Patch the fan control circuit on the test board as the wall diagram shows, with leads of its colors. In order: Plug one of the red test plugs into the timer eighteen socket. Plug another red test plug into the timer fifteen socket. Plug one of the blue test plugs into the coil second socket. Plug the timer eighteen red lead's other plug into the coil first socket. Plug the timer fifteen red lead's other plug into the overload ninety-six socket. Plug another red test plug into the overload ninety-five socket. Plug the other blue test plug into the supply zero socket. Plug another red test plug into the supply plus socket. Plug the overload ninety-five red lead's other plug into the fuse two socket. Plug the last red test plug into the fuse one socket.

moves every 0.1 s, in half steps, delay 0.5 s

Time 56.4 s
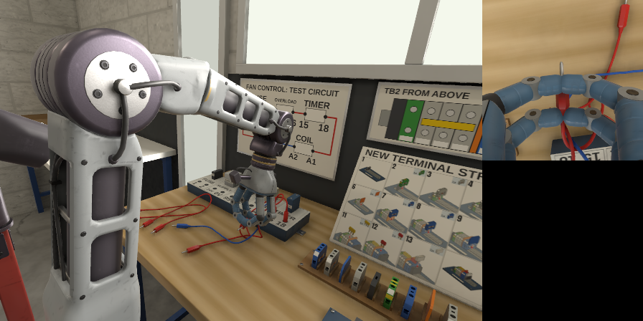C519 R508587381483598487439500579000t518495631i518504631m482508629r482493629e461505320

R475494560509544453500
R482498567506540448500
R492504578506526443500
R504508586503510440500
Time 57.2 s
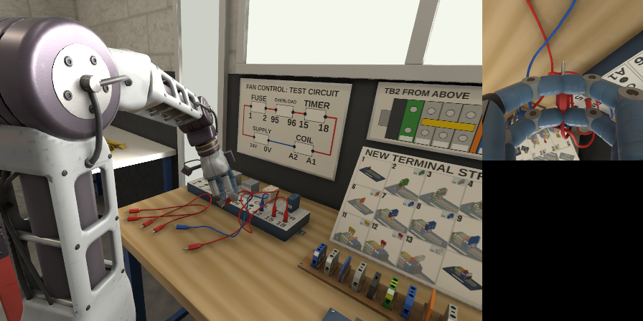C519 R497583402544590500501499600000t518495631i518504631m482508629r482493629e453505309

R549528544502498484500
R534518526
R517508511
hold
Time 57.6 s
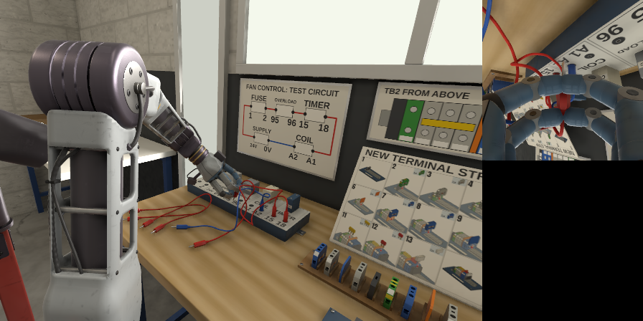C519 R504586421576565500502498600000t518495631i518504631m482508629r482493629e454506332

R500500500
hold
hold
hold
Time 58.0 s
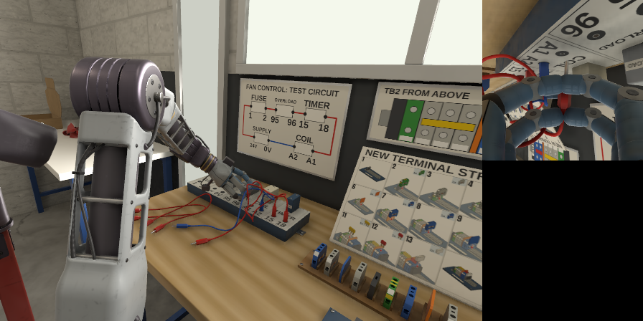C519 R513590430582557501502496600000t518495631i518504631m482508629r482493629e456510346

hold
R503502498497500495500
R506504498491500489500
R509506499487500484500
R511506498486500483500
R509506496488500486500
R506504498492500491500t500519484i500471475m500475480r500525480
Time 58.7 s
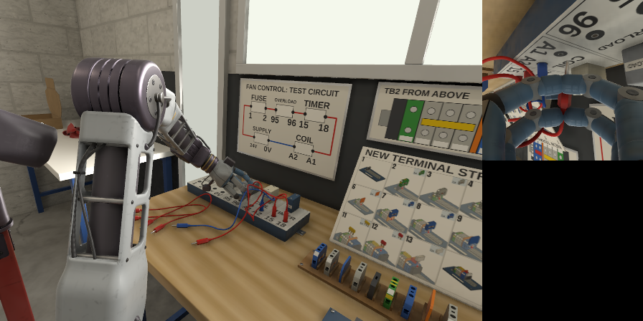C519 R513590430582557501501496600000t518495631i518504631m482508629r482493629e456510346

R503500501497500495500t500516488i500475481m500479485r500520486
R502500499t500515489i500476482m500480486r500519487
hold
R500500500r500519486
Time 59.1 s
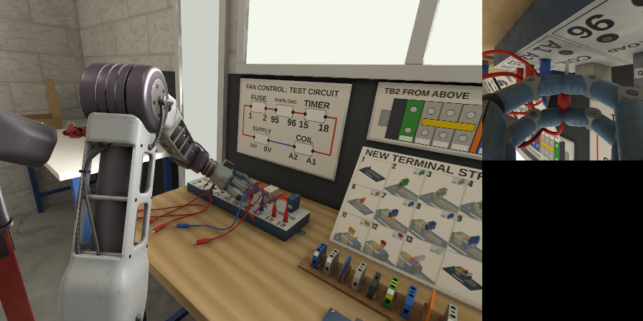C519 R514591429587549497501504600000t518495631i518504631m482508629r482493629e456512350

hold
hold
Rt500516487i500475480m500479484r500520484
Rt500518485i500473477m500477481r500523482
